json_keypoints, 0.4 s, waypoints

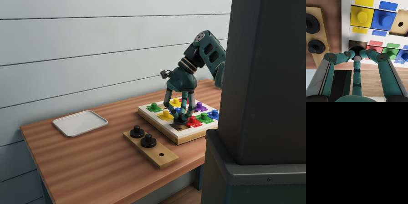R 322 93 79, 0 0 -100, 10 -99 0, 15, tips 0 -14 151, 14 8 152, -15 9 151. Base. Camera -386 212 411, 93 -3 -37, -4 -100 0
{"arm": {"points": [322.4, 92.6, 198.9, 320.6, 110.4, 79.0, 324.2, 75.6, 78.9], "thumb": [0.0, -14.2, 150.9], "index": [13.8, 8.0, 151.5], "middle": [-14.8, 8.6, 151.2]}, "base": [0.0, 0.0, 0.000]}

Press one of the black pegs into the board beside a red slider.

{"arm": {"points": [322.6, 94.8, 189.4, 321.6, 105.1, 69.4, 323.7, 85.2, 69.3], "thumb": [0.0, 5.0, 139.8], "index": [-13.3, -7.1, 132.4], "middle": [11.3, -6.5, 133.1]}, "base": [0.2, 0.0, 0.000]}
